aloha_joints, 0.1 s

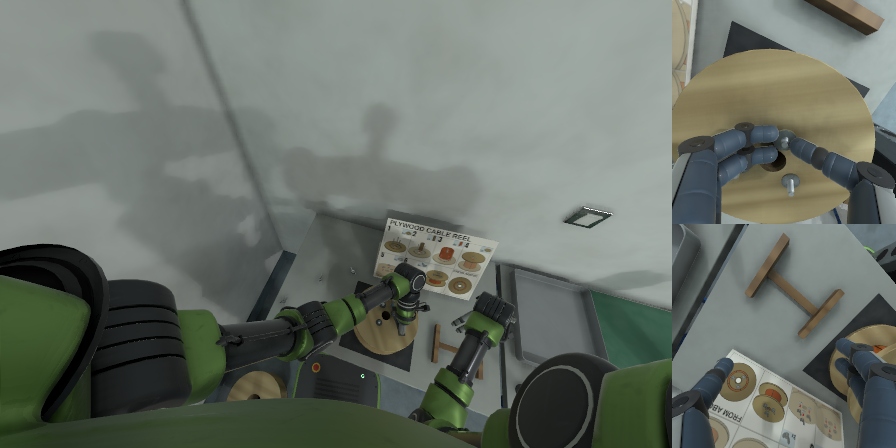R joints 31 -17 113 -18 -60 -152, 352 -422 188, 0 0 -100, -56 83 0, 112, tips 0 -65 145, 12 64 147, -12 64 147. L joints -51 22 58 34 -101 59, 329 -180 123, 0 0 -100, -99 -14 0, 11, tips 0 14 129, 12 -14 131, -12 -13 131. Torso joints 842. Base. Camera 103 9 1033, 55 9 -83, 15 -99 0
[-0.888, 0.379, 1.008, 0.594, -1.756, 1.034, 0.08, 0.000, 0.014, 0.129, 0.012, -0.014, 0.131, -0.012, -0.013, 0.131, 0.549, -0.295, 1.977, -0.311, -1.055, -2.647, 0.89, 0.000, -0.065, 0.145, 0.012, 0.064, 0.147, -0.012, 0.064, 0.147, 0.842, 0.000, 0.000, 0.000]

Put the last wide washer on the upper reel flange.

[-0.889, 0.386, 0.977, 0.591, -1.735, 1.021, 0.00, 0.000, 0.010, 0.128, 0.012, -0.011, 0.129, -0.012, -0.010, 0.129, 0.549, -0.295, 1.977, -0.311, -1.055, -2.647, 0.89, 0.000, -0.065, 0.146, 0.012, 0.064, 0.147, -0.012, 0.064, 0.147, 0.842, 0.000, 0.000, 0.000]
